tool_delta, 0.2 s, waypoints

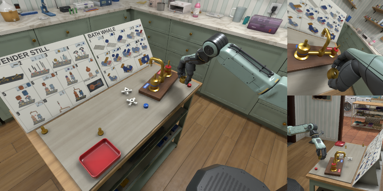R 231 462 690, 0 100 0, -22 0 97, 37, tips 20 26 149, 31 82 150, 8 82 150, -13 52 67. Base. Camera 561, 2 65 76, 100 -4 0

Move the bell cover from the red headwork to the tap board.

R499495543500500516485t501516497i499492498m500493498r500499501
